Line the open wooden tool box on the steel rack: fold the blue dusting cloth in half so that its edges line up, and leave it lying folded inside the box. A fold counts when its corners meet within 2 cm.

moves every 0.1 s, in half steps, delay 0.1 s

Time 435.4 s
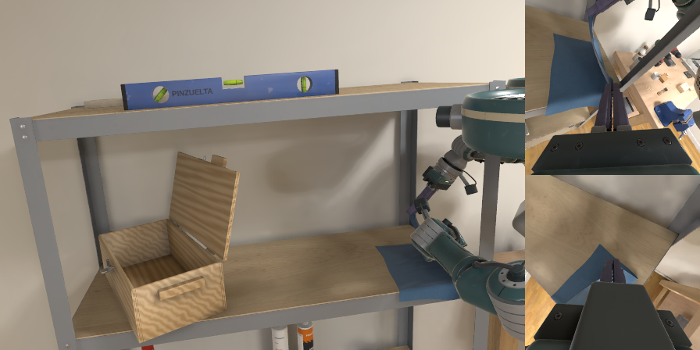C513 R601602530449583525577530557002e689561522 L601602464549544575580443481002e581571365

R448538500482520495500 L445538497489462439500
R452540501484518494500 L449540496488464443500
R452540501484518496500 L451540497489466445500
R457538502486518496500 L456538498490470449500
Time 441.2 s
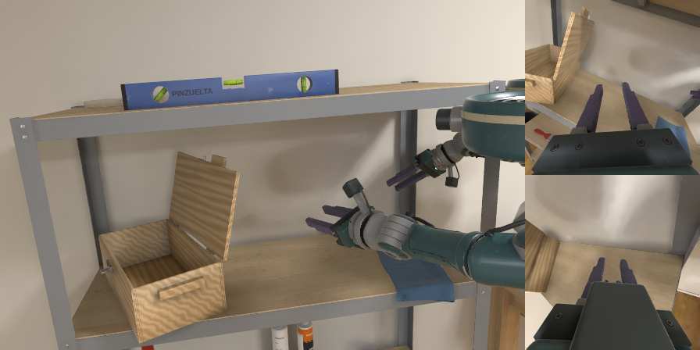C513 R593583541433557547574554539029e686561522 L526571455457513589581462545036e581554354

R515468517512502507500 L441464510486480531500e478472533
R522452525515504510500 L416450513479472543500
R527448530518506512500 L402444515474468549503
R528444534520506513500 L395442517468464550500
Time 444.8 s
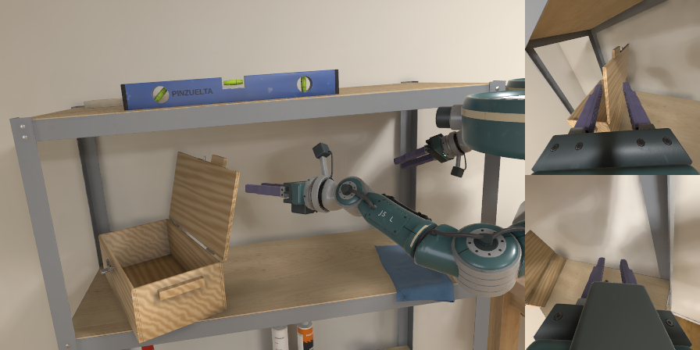C513 R600568549430540560570554546029e695558523 L493555463424506565565519574039e575565381

L453494524494492510500e494462560
L461498523497496505500
L469502521
L475504522
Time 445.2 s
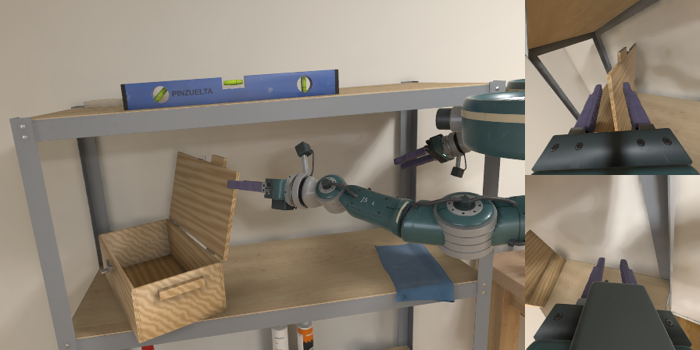C513 R600568549430540560570554546029e695558523 L484554468421503562560526576039e574557394

L482496511
L490490501501498502500
hold
L500502500500498500461
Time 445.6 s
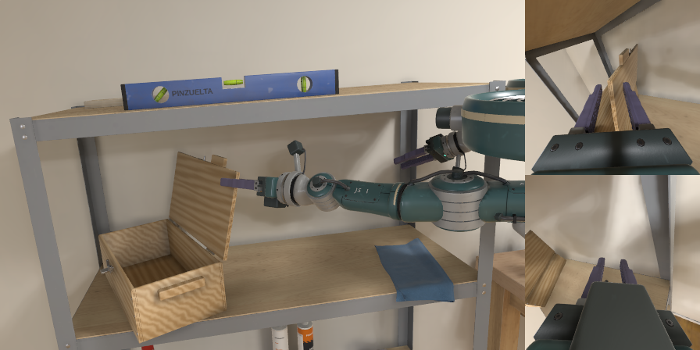C513 R600568549430540560570554546029e695558523 L481554470421503561560526576039e575550403

hold
hold
hold
hold
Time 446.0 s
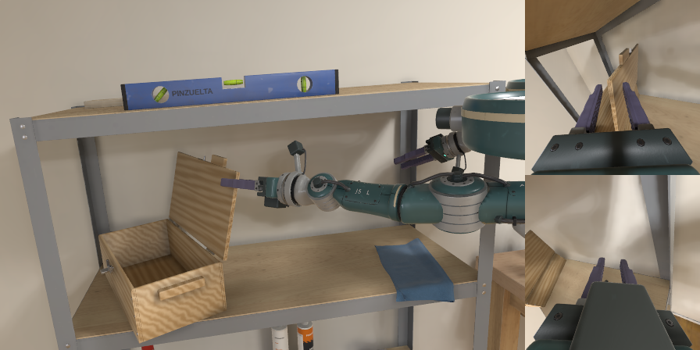C513 R600568549430540560570554546029e695558523 L481554470421503561559526576033e575551404

hold
hold
hold
hold
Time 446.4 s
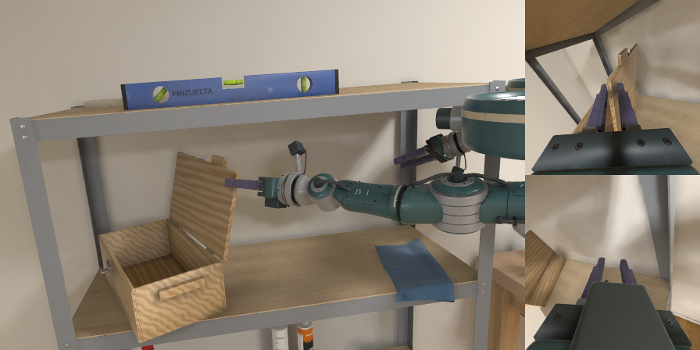C513 R600568549430540560570554546029e695558523 L481554470421503562560526576017e575551403

L497500497500498500500
hold
hold
L510512506499498498500
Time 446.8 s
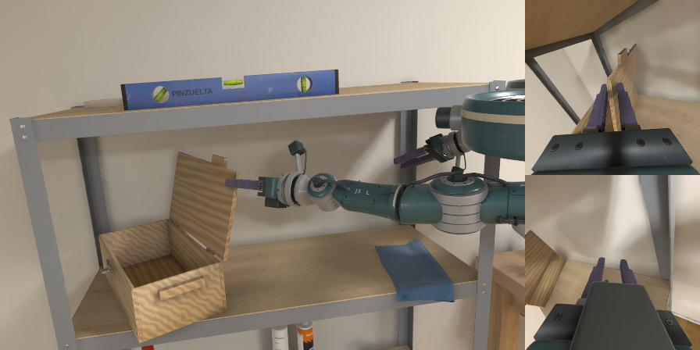C513 R600568549430540560570554546029e695558523 L482554470422503562561526575016e575551402

L521504500500498500500
L526498495
L528492490
L537492498502498499500
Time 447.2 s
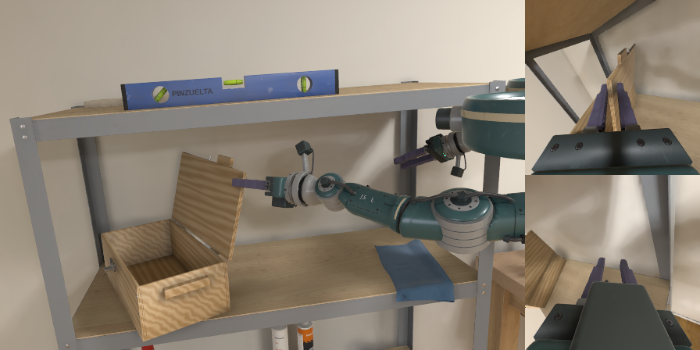C513 R600568549430540560570554546029e695558523 L486554470422504562561526575015e574556397

L542494503
L545494506
L549494511501500502500
L549494513
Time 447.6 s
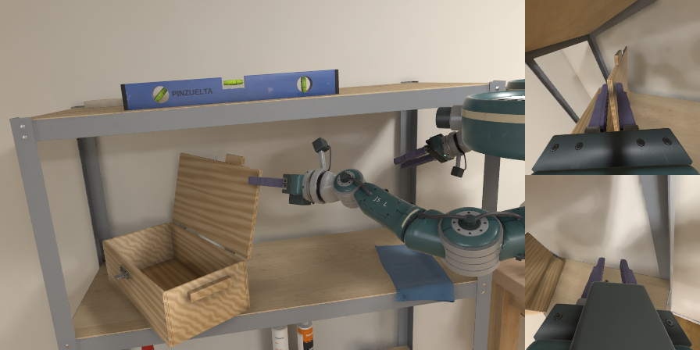C513 R600568549430540560570554546029e695558523 L495554471422505563562526574013e574562390

L546494514503500503500
L542494517503500503500
L538494516
L536494517501500502500e507518509
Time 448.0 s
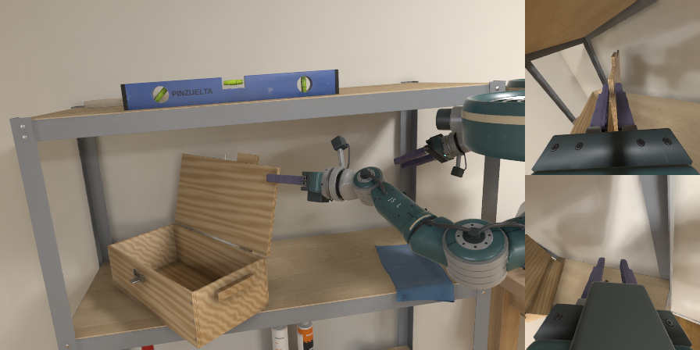C513 R600568549430540560570554546029e695558523 L505554474423504564563526574010e575565388

L532496516
L519496509
hold
hold
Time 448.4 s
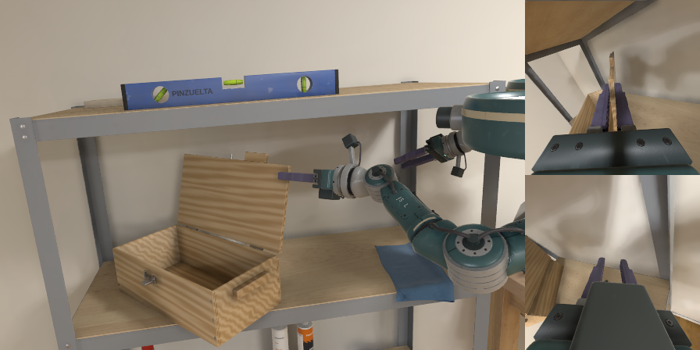C513 R600568549430540560570554546029e695558523 L510554477424504564563526573009e576568389

hold
L519496503501496502500
L540496503501492502500
L558496507501490504500
L564496505501490504500
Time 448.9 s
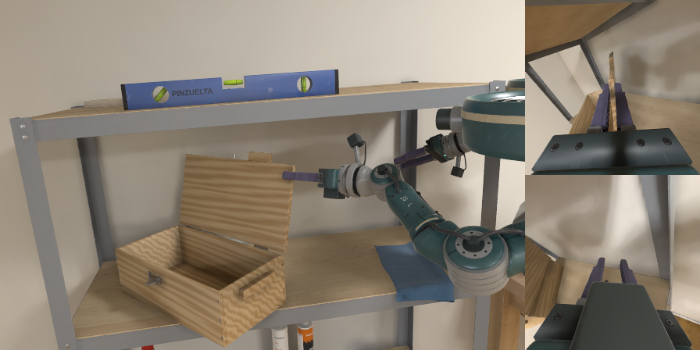C513 R600568549430540560570554546029e695558523 L514554477422505563562526574008e577569389

L571496509501490502500
L577496509501490502500
L580496511501492502500
L582496510501492502500
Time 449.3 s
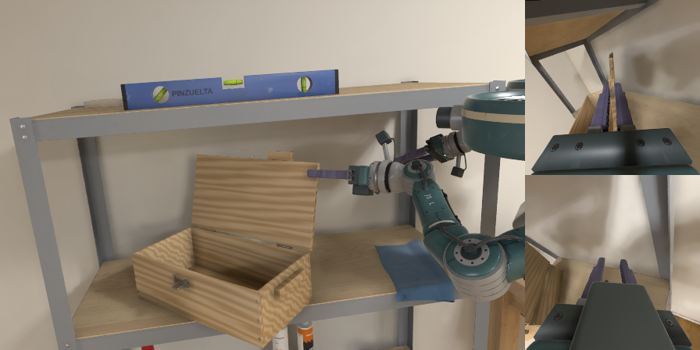C513 R600568549430540560571554546029e695558523 L529554478417504556555526579008e579574393

L582496510501492502500
L582496510501492502500
L580498511500492500500
L578498511500492500500
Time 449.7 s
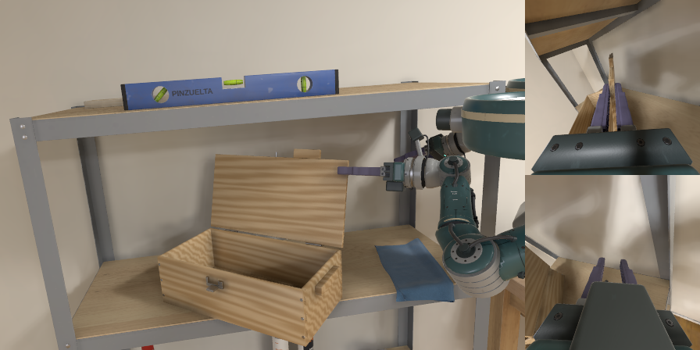C513 R600568549430540560571554546029e695558523 L546554480414503550549526583008e583577402

L569498510501494502500
L563500509501494502500
L556500507500494500500
L550502507500494500500
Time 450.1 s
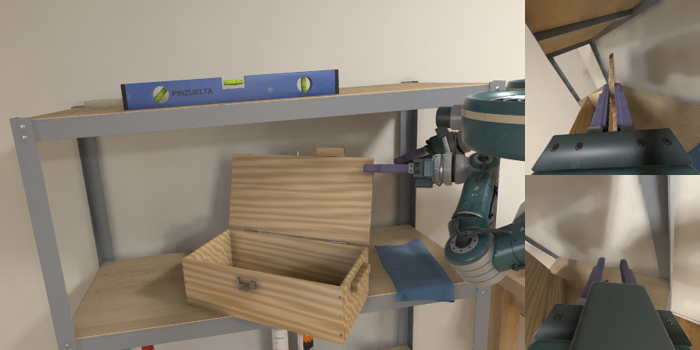C513 R600568549430540560570554546029e695558523 L560554481411503545544526586009e589578412

L532502503
hold
hold
hold
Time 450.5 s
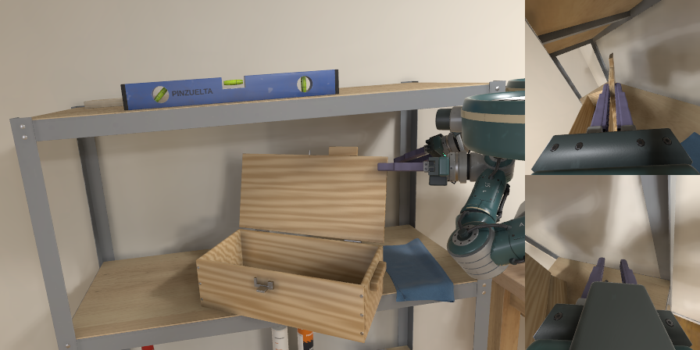C513 R600568549430540560570554546029e695558523 L567554482410504543542526587008e592578417

L502502501501500502531
hold
hold
hold
hold
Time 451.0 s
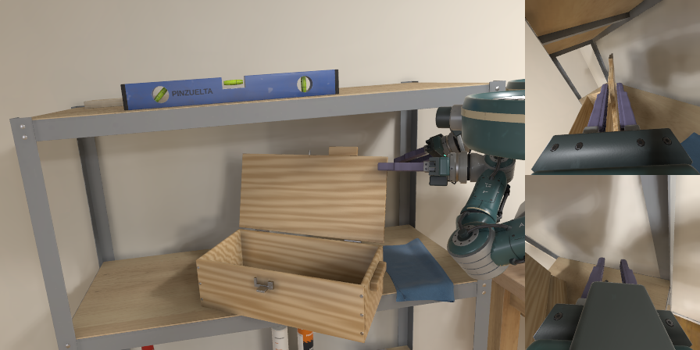C513 R600568549430540560570554546029e695558523 L567553482410503543542526587019e592578417

hold
hold
hold
L513504494499506498500
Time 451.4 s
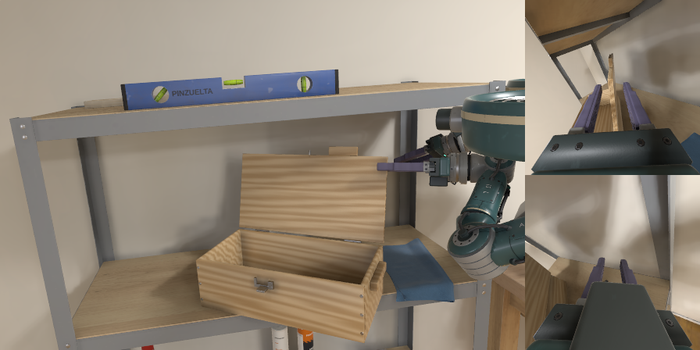C513 R600568549430540560570554546029e695558523 L567554482410503543542526587039e592578417

L535506484500520494500
L540526480507530479500
L526560491516532460500
L514586498524532445500e516562425
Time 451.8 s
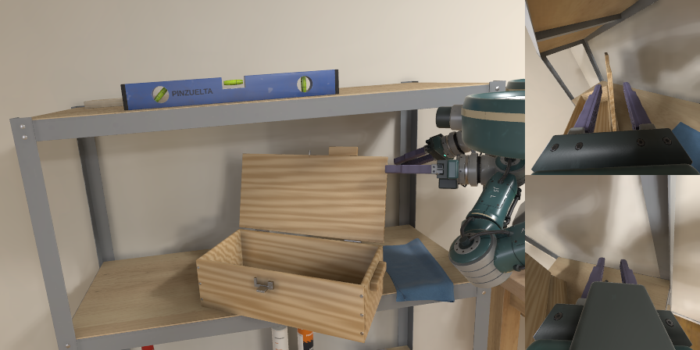C513 R600568549430540559570554546029e695558523 L573556479416508554554521581039e591582412

L510596499531528439500
L510594499536526442505
L510592497540522443500
L512588492543520444510
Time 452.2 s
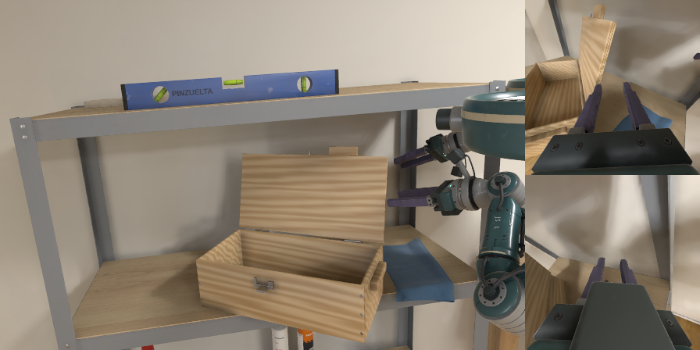C513 R600568549430540559570554546029e695558523 L575575479437525574571479568039e595594394

L516586489544520444500
L519586480542522443513
L523584464537524440500
L527580447531528439511
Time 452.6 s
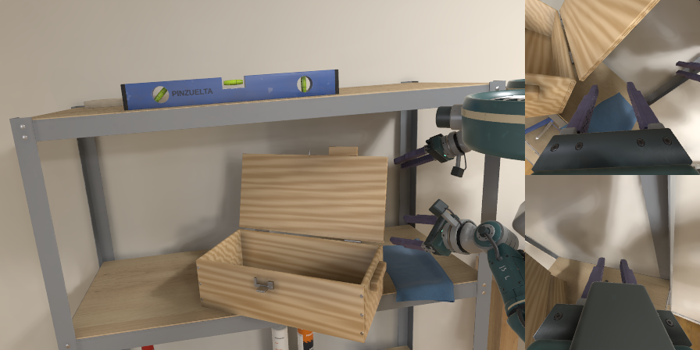C513 R600568549430540559570554546029e695558523 L578594477458522588560434544057e603598371

L532576431524532439500
L530574423520532438511
L529576425516530439500
L521576440506524448500
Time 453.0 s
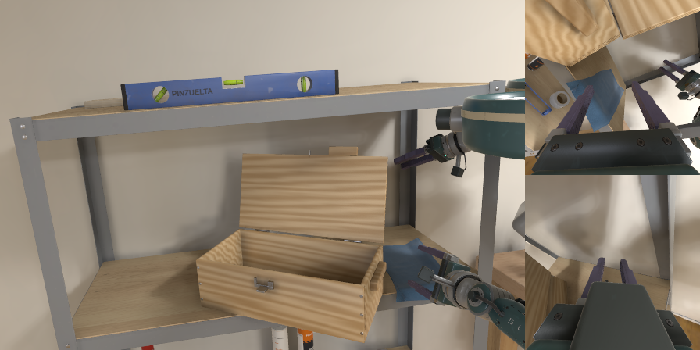C513 R600568549430540559570554546029e695558523 L584611463487517598529407520076e602587351

L512580461491516461500
L505566482487510475500
L503534495490506488500
hold
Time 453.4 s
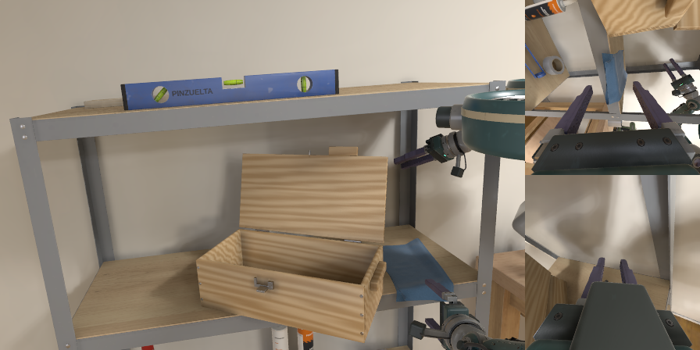C513 R600568549430540560570554546029e695558523 L587626454504519598502402519076e596582351

hold
hold
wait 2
L501498502
hold
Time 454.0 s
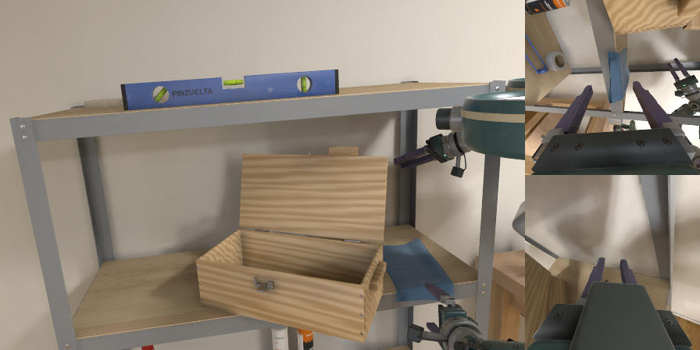C513 R600568549430540560570554546029e695558523 L587627454506521598501402521076e595581352

hold
hold
L492502523500486500500
L486502546501474502500
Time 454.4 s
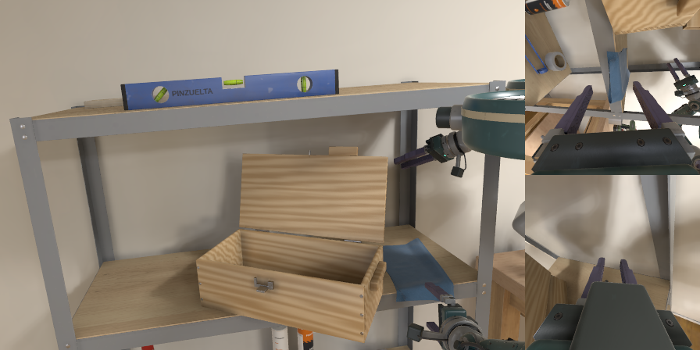C513 R600568549430540560570554546029e695558523 L587627454505521598501402521076e595581352

L484502554502470499500
L482500547500474500483
L485494535500482500500
L492488525
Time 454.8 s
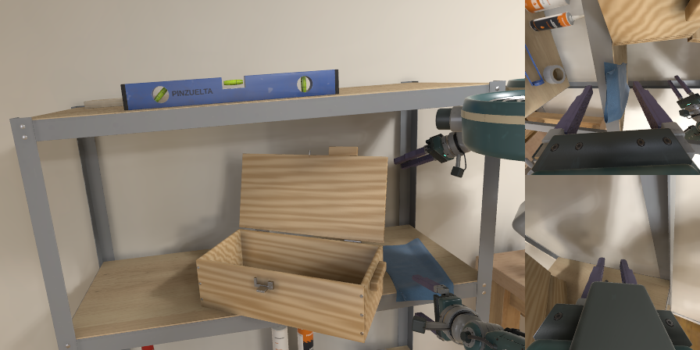C513 R600568549430540560570554546029e695558523 L583627465486521597497402520076e603592356

L497490513
hold
hold
L500500500500500500460
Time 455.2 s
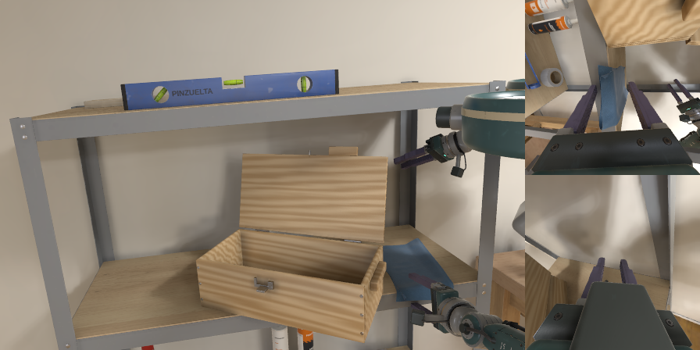C513 R600568549430540560570554546029e695558523 L583626467484520597497402520059e605594359

L500500500500500500460
L500500500500500500460
L500500500500500500468
hold
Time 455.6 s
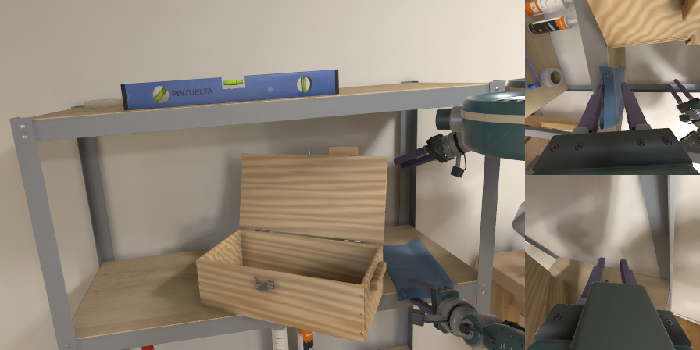C513 R600568549430540560570554546029e695558523 L583626467484520597497402520028e605594359

hold
hold
hold
L498500499
L489500499
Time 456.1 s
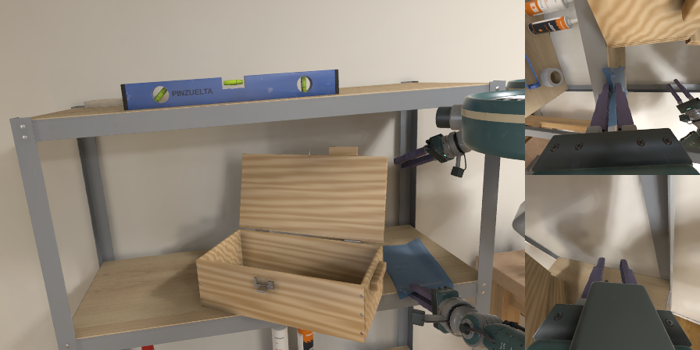C513 R600568549430540560570554546029e695558523 L583626467484520597497402520010e605594359

L479500498
L474500497
L474500495
L474500495
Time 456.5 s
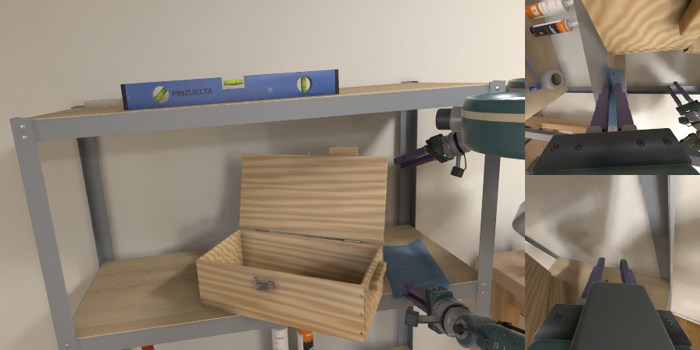C513 R600568549430540560570554546029e695558523 L579626467484520597497402520010e602593359

L474500497
L482500497
hold
hold
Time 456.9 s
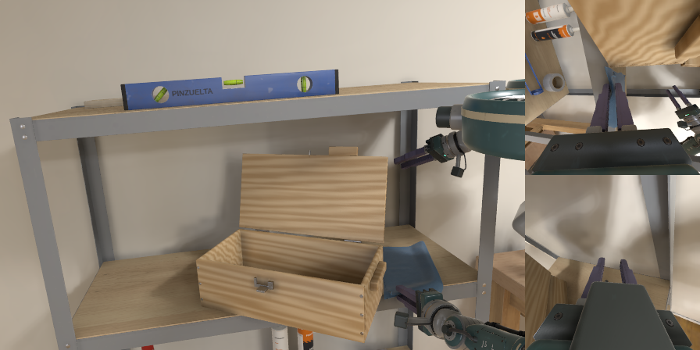C513 R600568549430540560570554546029e695558523 L574626466484520597497402520010e599590360

hold
L511500503500504500500
L522500504500510500500
L524500504500512500500
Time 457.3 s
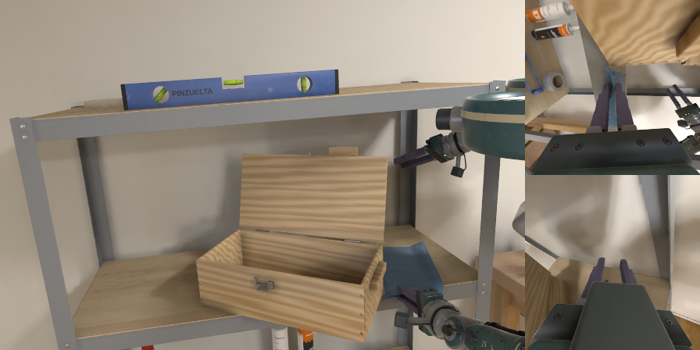C513 R600568549430540560570554546029e695558523 L576626466486520597498402520010e598590360

L524500504500514500500
L524500504500514500500
L523500502500512500540
L515500500500508500540
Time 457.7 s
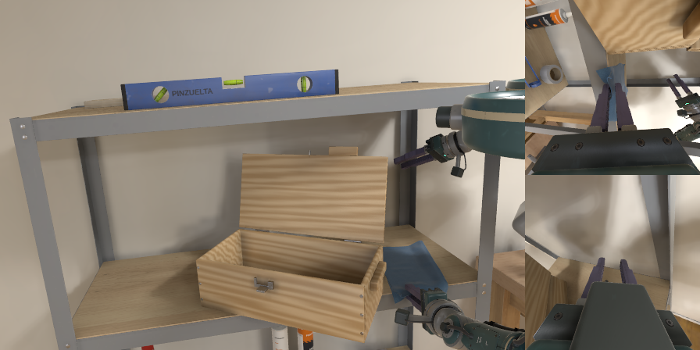C513 R600568549430540560570554546029e695558523 L581626467495520598500402520010e595588360

L506500500500504500540
L501500502500500500540
L500500500500500500540
L500500500500500500540
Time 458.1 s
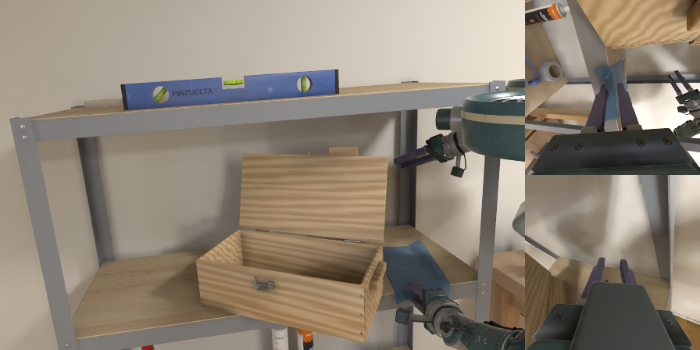C513 R600568549430540560570554546029e695558523 L582626467497520598500402520023e594587360

L498500501500500500540
L500500500500500500535
hold
hold
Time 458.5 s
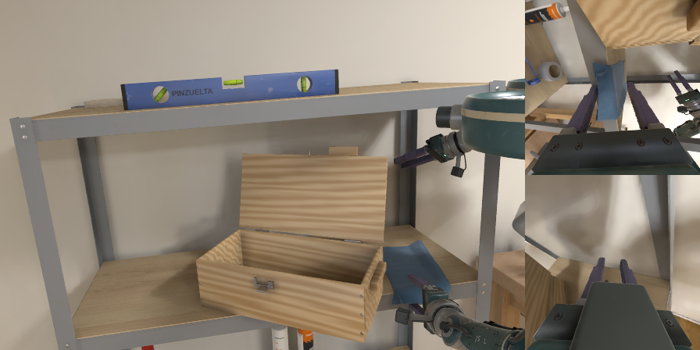C513 R600568549430540560570554546029e695558523 L582626467498520598500402520059e594587361

hold
hold
L502502501
L513504501499504498500
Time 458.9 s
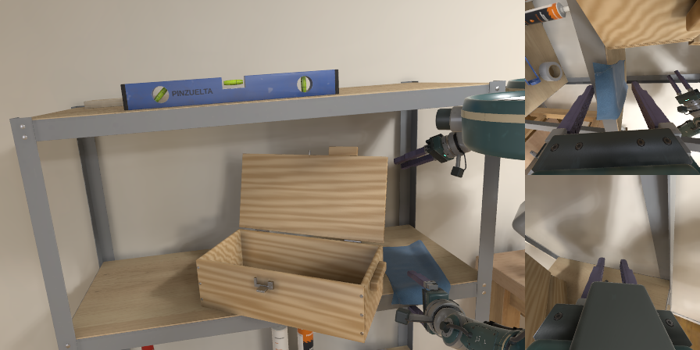C513 R600568549430540560570554546029e695558523 L582626467498520598500402520071e594587360

L521506502499508498500
L525506501500510500500
L526506503501510502500
L517504501500508500500
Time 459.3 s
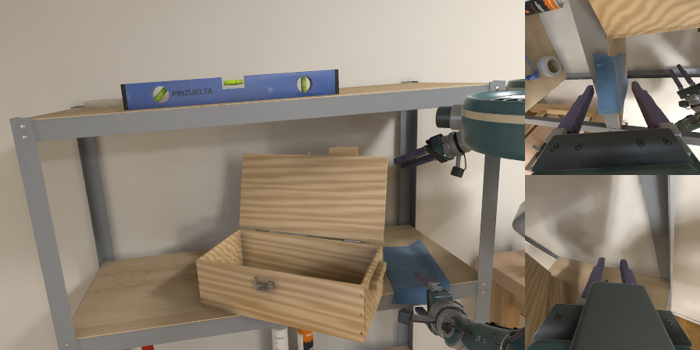C513 R600568549430540560570554546029e695558523 L586627467503520598501402520071e593587361

hold
hold
hold
L496500507500502500500
